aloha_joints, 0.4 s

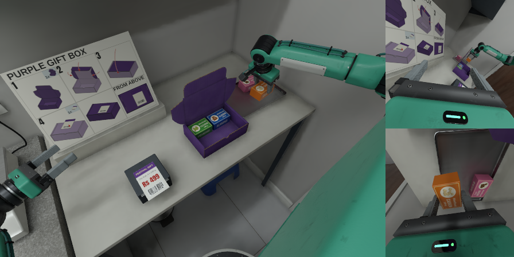R joints 10 65 -19 93 47 -88 106, 482 -625 1019, -2 -31 -95, 100 -6 0, 54. L joints 24 20 -16 81 -74 65 -56, 657 113 1124, 25 -97 -7, -89 -25 38, 110. Torso joints 875. Base. Camera 170 35 1616, 47 -39 -79, -68 -73 -4
[0.417, 0.352, -0.280, 1.414, -1.294, 1.135, -0.969, 1.00, 0.168, 1.139, -0.329, 1.630, 0.826, -1.542, 1.843, 0.49, 0.875, 0.000, 0.000, 0.000]

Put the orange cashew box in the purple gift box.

[0.416, 0.351, -0.280, 1.413, -1.294, 1.134, -0.970, 1.00, 0.163, 1.084, -0.368, 1.877, 0.788, -1.719, 2.094, 0.42, 0.876, 0.000, 0.000, 0.000]
